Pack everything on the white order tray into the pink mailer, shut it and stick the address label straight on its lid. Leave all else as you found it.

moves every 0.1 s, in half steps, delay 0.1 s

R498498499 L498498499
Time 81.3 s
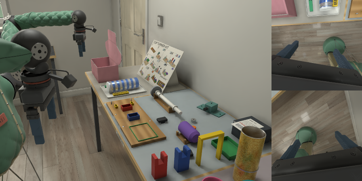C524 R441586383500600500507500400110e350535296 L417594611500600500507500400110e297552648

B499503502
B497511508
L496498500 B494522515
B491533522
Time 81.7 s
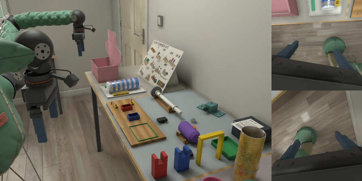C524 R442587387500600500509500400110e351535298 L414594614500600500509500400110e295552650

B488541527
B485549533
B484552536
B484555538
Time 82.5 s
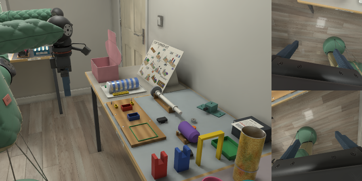C524 R436586456500600500529500404110e366535347 L363595672500600500529500404110e242552680

B490535524
B493527519
B496515510
hold
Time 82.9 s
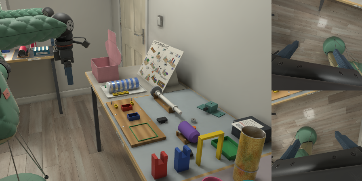C524 R431586477500600500535500406110e369535366 L344595688500600500535500406110e220552690

hold
hold
R496496500
hold
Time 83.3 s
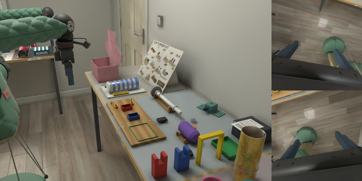C524 R432587477500600500535500406110e369535368 L344594688500600500535500406110e218552690

hold
hold
hold
hold
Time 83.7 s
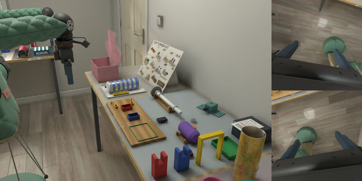C524 R431586478500600500535500406110e369535368 L343595689500600500535500406110e218552690

hold
L497498501
L498498506498502499500
L497498507497502497500
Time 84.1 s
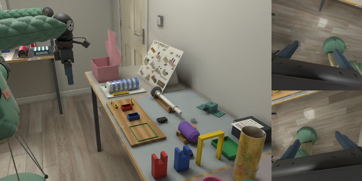C524 R431586477500600500535500406110e369535368 L344595689500600500535500406110e218552690

L498498510497504497500
L497498514497504497500
L498500516497504497500e501524513
L499500521495506496500
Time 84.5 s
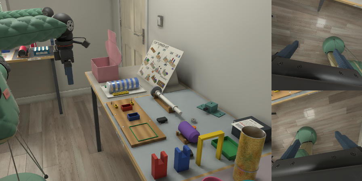C524 R431586477500600500535500406110e369535368 L343595692502600497532496405110e217555691

L500502523494508493500
L499504525494508493500e501534515
L500504528494510493500e504538519
L501506530494510493500e505544521
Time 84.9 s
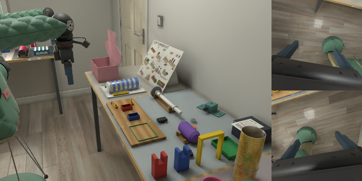C524 R431586477500600500535500406110e369535368 L344596698506599492526490404110e216562694

L502508533494512493500e505544521
L504510534492514493500e507546522
L506510534493514491500e509550523
L508512535493514491500e512550524
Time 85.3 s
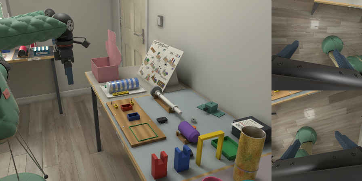C524 R431586478500600500535500406110e369535368 L345599705511598485516483403110e216571697

L510514536493516491500e514552525
L513516535493516489500e517552523
L516518536493518489500e525550524
L519518535493520489500e529550526
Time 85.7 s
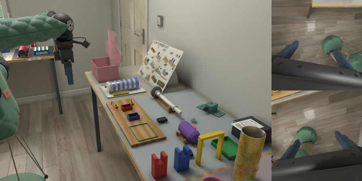C524 R431586478500600500535500406110e369535368 L347603714517596478503477403110e218582702

L524520533493520489500e534552528
L526520533495520490500e539546528
L529520530495522490500e541542526
L532518529496524488500e541546526
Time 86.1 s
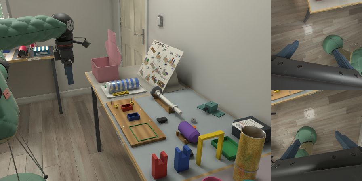C524 R431586478500600500535500406110e369535368 L353608722520593470485473405110e224592707

L536518529496524488500e546542526
L539516526498524489500e550534525
L541518522498524489500e551530524
L543512521500524489500e554524522
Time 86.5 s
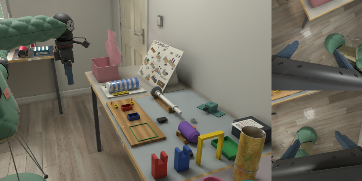C524 R431586478500600500535500406110e369535368 L361613729522590463465472410110e233600712

L544512519500524489500e557520524
L547508518500524489500
L547506516502524490500
L548504514504524491500e559512518
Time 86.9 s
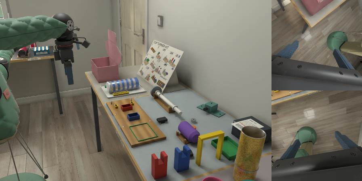C524 R431586478500600500535500406110e369535368 L371616733522588458447475419110e244605717

Re506490507 L549500512504522491500e558502516
L547496511504522491500e560500512
Re503496508 L551492511504526489500e565494514
L554490510506526489500e566488512
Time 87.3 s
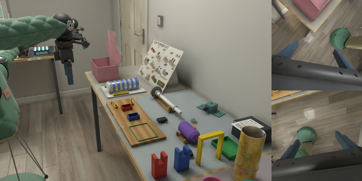C524 R431586478500600500535500406110e369535368 L381617737521588456433480429110e255606720

L548486510505522491500e560486510
L542486507505520493500e555486508
L536486507507518494500e549482506
L534482506507518494500e550480504
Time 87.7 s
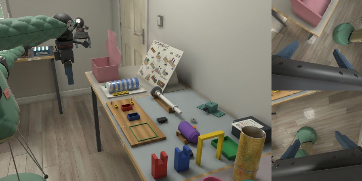C524 R431586478500600500535500406110e369535368 L392615739518588456421487440110e267603722

L533480504507518494500e550478504
L530478505507516494500e542482503
L528476504507514494500e538478502
L524482505506514496500e534478500
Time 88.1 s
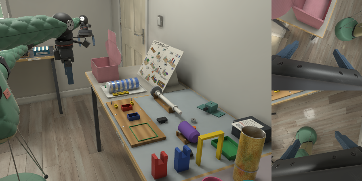C524 R431586478500600500535500406110e369535368 L399611741517589458413493451110e275599723

L520480503506512496500e534480500
L518478503506510496500e532476499
L516480504505510498500e529484498
L512480502503508497500e526484499
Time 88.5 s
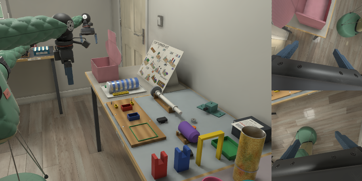C524 R431586478500600500535500406110e369535367 L404607742515590460409497459110e281594723

L511486500503506497500e522486500
L508486501503506499500e524488498
L506488500503506499500e518492498
L503490499e513494499
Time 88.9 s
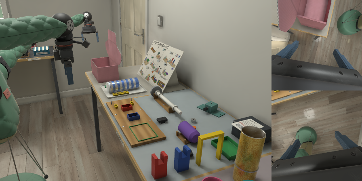C524 R431586478500600500535500406110e369535368 L406605743514591461407499464110e285591722

hold
L499494497502500501500
hold
hold
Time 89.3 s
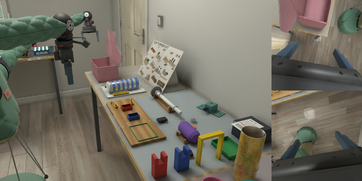C524 R431586478500600500535500406110e369535368 L407604743514591462406500465110e285590722

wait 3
L497494497
L495492496
hold
hold
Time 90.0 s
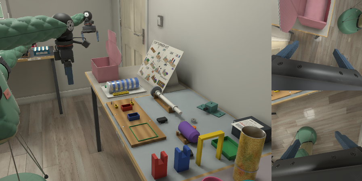C524 R431586478500600500535500406110e369535368 L406604743514591462407500465110e285590722

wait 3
R500498494
R501498492503502499500
R502498490 L500496496
R502500490505502498500e501502498
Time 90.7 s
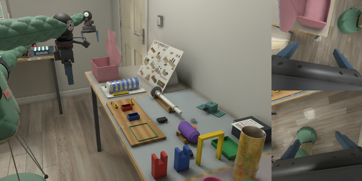C524 R432586477500600500535500406110e368536367 L406604743514591462407500465110e285590722

R504500489505502498500e498504495 L499496497
R505498487505502498500e498508493
R506500485507502498500e498512493
R506500483508502497500e497514492
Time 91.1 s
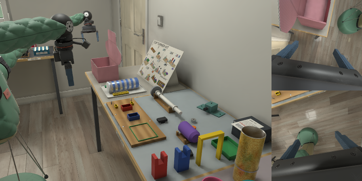C524 R433586475501600504533503406110e367539364 L406604743514591462407500464110e285590722

R509500482508504497500e498518489
R509500482508504497500e498518489
R508502484510504497500e496520488
R509502482510504497500e495524485
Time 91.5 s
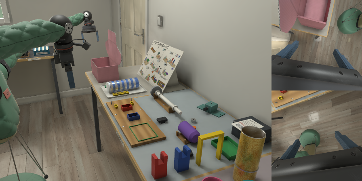C524 R435587472504599510531508405110e365544360 L406604743514591462407500465110e285590722

R512502481510504495500e497526486
R513502482510502495500e497530484
R513504482512502496500e499532485
R513506483512504496500e499534485
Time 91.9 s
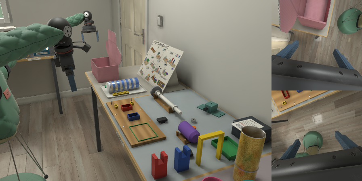C524 R438588469507598517529515405110e363552356 L406604743514591462407500465110e285590722

R515506484512504496500e502538484
R515508484512502496500e504540484
R516506487515502495500e504544484
R517508489515502495500e508546486
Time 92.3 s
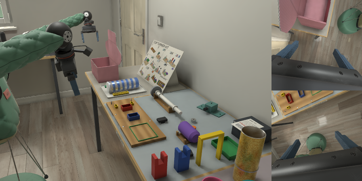C524 R441589466510596526528523407110e362562352 L406604743514591462407500465110e285590722

R518510492515502495500
R519508494515502495500
R518508498513500494500e518546492
R518510503513498494500e523552491
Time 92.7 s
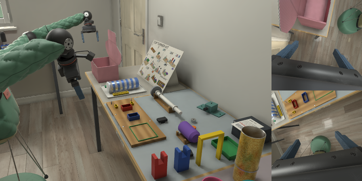C524 R446591465514592537527533409110e363573348 L406604743514591462407500465110e285590722

R519510505515498495500e526558493
R521510508515498495500e531558497
R521508512513498494500e539560500
R521508519513498494500e544558504
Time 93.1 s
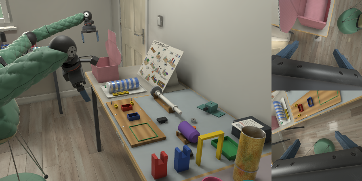C524 R450594467516587547530541414110e366583346 L406604743514591462407500465110e285590722

R522506521515498495500e545558506
R521506525512496496500e548556508
R520504531513494494500e553556512
R521502534513494494500e554552514
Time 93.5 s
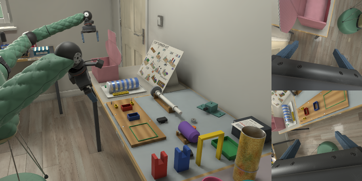C524 R455596472518581556533548419110e373594347 L406604743514591462407500465110e285590722

R520500538511494493500e556550517
R517500541510494495500e557544519
R513502544510494497500e558542522
R512500547508494497500e562536528 Le509496499
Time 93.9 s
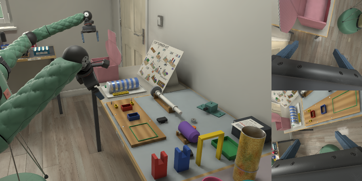C524 R460596480518575563539554425110e383603350 L406604743514591462407500465110e285590722

R509502550506494500500e565530531 Le507498498
R507502556506492502500e573528534
R504506563502492505500e580524543
R497508563499494508500e577514544
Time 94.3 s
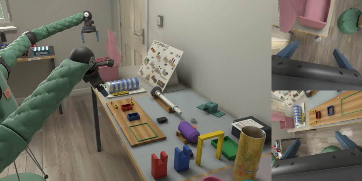C524 R462597491515572568542557430110e394608355 L406604743514591462407500464110e285590722

R491510557496494511500e571508544
R488510560495494513500e572504547
R486508559493494512500e571498550
R483508556489496511500e568494552 Le509496499
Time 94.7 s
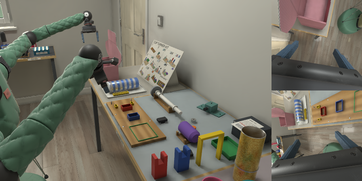C524 R461600505506575566541559430110e409610365 L406604743514591462407500465110e285590722

R482510553488496510500e567492553
R480508552488496510500e563486554 Le513500499
R481506550488496510500e559482554
R480506546486496508500e554476555 Le513506501
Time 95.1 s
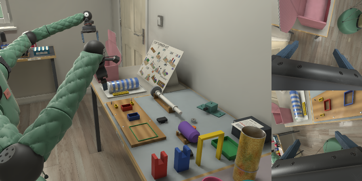C524 R458602518497580559539556426110e422607375 L406604743514591462407500465110e284589722

R479506543485498507500e550472553
R479504539483498504500e547470552
R481502538484498503500e544468553
R483502534486500503500e538468551
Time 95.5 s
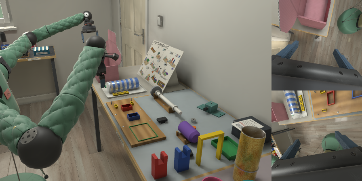C524 R453604528492587549538548421110e432601386 L406604743514591462407500465110e285590722

R482502530486500503500e535468550
R481500527485500501500e533466549
R483502523485500501500e529466547
R486502520485500501500e526468544
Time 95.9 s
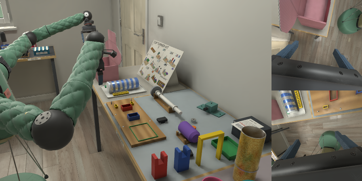C524 R450605536490592539537539416110e439593395 L406604743514591462406500465110e284590722

R487500518487502499500e521468540
R487498517488502498500e520472538
R489498513488502498500e518474537
R489500511490500498500e515474534
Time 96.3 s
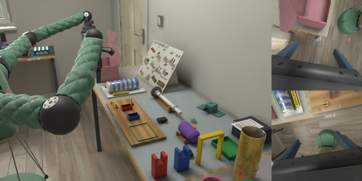C524 R447605541491595529536530412110e442585403 L406604743514591462407500465110e284590722

R492498510492502499500e512476530
R493498508492502499500e512478530
R493498506492500499500e513484528
R494498504494502498500e510488523
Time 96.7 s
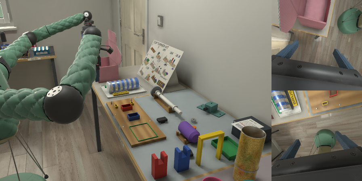C524 R445606543492597521536523409110e444579408 L406604743514591462407500465110e284590722

R495498502496502499500e507490520
R496498500496500499500e506490517
hold
hold
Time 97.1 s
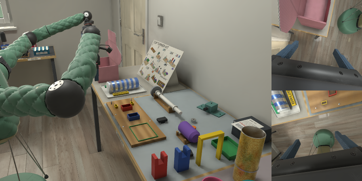C524 R444606544493598518535519408110e445576411 L406604743514591462407500465110e284590722

R499498497
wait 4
R497496497
hold
hold
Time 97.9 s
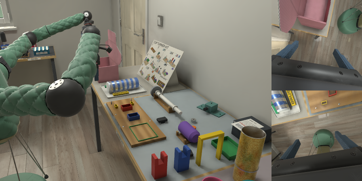C524 R444606545493598517535519408110e445576411 L406604743514591462407500465110e284590722

R506500528500500500460 L526486499500500500460
R513506563500500500460 L554476503500500500460
R521512587500500500460 L577472506500500500460
R523512597500500500460e541492601 L585470507500500500460
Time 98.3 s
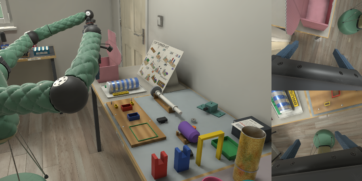C524 R445606551493598517535518408100e448575418 L412601744514591462406500465109e291588722

R519508601500500500460e537486606 L587464503501500498460
R518508599501500498477e532492606 L577466501501500498461
R519510597e529500603 L555472502
R520510600e527504609 L540478500
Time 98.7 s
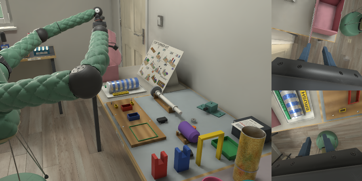C524 R451610573493598516535518408037e455573439 L430596746514591461406500465030e310582719

R520514600e523508607 L522488500
R521520598e518512605
R521528598e515518606
R521536591e513524601
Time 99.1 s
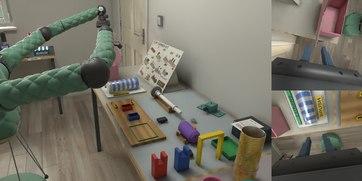C524 R455613596493598516535518408037e460573461 L436594747514591461406500465030e317580717

R521544585e511530596
R520550582e508534593
R520554578e505536589
R519554574
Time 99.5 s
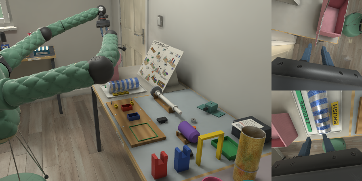C524 R460623616493598516535518408037e461577480 L436594746514591462406500465030e317580717

R514542559
R509528540
R504512517
R501500503
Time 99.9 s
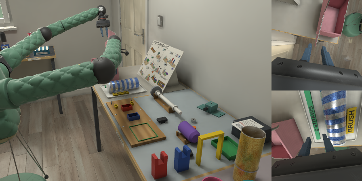C524 R463633630493598516535518408037e461582493 L436594747514591461406500465030e317580717

hold
hold
R494524504493502497497
R489552511487502495500
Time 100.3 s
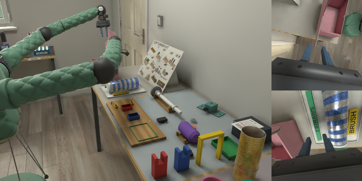C524 R463634630494598517535518408037e461582494 L436593746515591462406500465030e317580717

R489572511489502496500
R493578508
R497568503e502540524
R497550501
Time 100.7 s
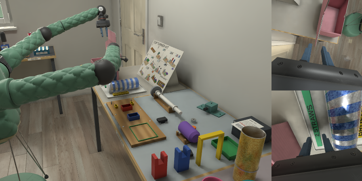C524 R462649633496599509534510407034e461588500 L436594747514591461406500465030e317580717

R496538500
R497528503
R497514501
R499504497
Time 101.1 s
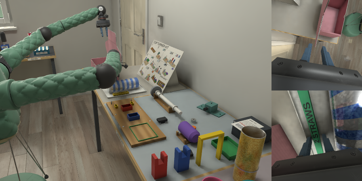C524 R461659634496599510534510407034e461592502 L436593746515591462406500465030e317580717

hold
R499500497500500500497
hold
hold
R499498497502500501497
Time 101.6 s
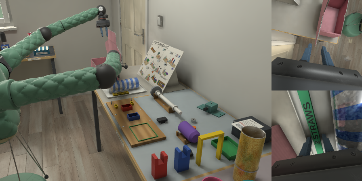C524 R461659634497599510534510407031e461592502 L436594746515591462406500465030e317580717

hold
R499498497500500500497
hold
R499498497500498500497
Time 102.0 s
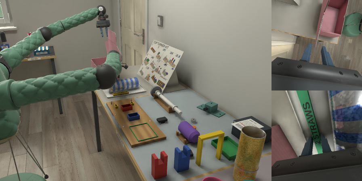C524 R461659634496599510534510407025e461592502 L436594746514591461406500465030e317580717

hold
R497498497502500501497
hold
R499498497500500500497
